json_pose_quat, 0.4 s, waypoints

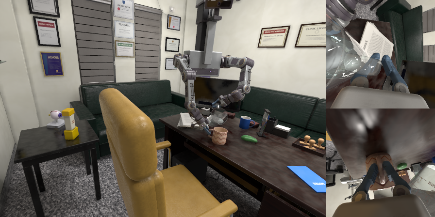R 422 -71 58, 33 57 -75, -86 51 0, 10. L 319 -3 230, -55 -59 -59, -79 13 60, 5. Base. Camera 1370 -628 578, -93 20 -32, 20 98 4
{"right": {"position": [0.422, -0.071, 0.058], "rotation": [0.303, -0.465, 0.813, 0.175], "gripper": 0.010}, "left": {"position": [0.319, -0.003, 0.230], "rotation": [0.454, 0.659, -0.600, -0.004], "gripper": 0.005}, "base": [0.000, 0.000, 0.000]}

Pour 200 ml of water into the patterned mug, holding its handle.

{"right": {"position": [0.422, -0.071, 0.059], "rotation": [0.305, -0.462, 0.815, 0.170], "gripper": 0.008}, "left": {"position": [0.328, -0.003, 0.240], "rotation": [0.477, 0.661, -0.577, -0.043], "gripper": 0.000}, "base": [-0.001, 0.000, 0.000]}
